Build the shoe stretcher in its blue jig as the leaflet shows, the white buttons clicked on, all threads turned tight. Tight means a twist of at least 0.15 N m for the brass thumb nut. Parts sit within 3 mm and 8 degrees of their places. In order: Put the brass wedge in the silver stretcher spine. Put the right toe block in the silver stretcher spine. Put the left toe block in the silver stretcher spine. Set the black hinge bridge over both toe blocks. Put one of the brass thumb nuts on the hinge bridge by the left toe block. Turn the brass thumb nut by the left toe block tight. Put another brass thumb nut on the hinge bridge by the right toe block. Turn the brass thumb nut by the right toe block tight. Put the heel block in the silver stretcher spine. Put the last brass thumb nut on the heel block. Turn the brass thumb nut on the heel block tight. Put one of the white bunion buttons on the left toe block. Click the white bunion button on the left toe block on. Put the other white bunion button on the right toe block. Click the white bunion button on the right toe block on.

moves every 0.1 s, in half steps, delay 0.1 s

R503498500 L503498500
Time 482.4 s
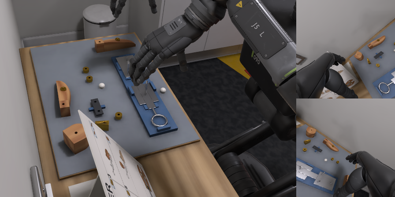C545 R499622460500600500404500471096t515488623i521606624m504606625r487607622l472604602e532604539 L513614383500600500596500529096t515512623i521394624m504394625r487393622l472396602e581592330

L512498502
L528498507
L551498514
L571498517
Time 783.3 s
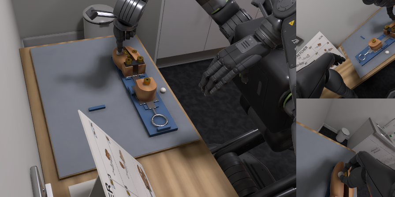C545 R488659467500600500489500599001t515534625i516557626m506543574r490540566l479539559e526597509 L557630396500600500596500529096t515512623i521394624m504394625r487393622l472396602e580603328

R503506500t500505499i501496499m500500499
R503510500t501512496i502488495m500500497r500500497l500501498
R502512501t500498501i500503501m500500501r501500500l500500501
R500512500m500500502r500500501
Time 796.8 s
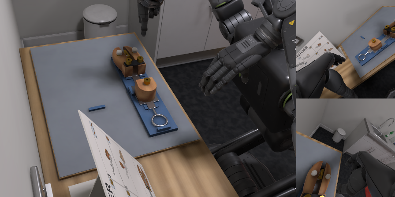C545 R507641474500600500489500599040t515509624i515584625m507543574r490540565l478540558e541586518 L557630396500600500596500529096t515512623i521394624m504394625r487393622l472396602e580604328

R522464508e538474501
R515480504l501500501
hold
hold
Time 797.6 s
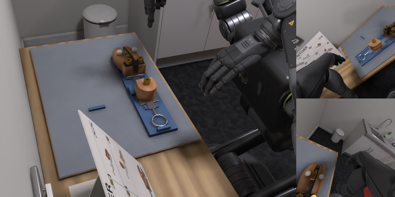C545 R510635475500600500489500599040t515509624i515584625m507543574r490541566l479539560e548580518 L557630396500600500596500529096t515512623i521394624m504394625r487393622l472396602e580604328

hold
hold
hold
hold
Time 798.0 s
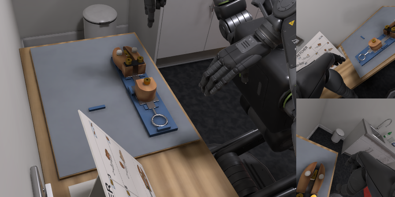C545 R510635475500600500489500599040t515509624i515584625m507543574r490541566l479539560e548580518 L557630396500600500596500529096t515512623i521394624m504394625r487393622l472396602e580604328

done
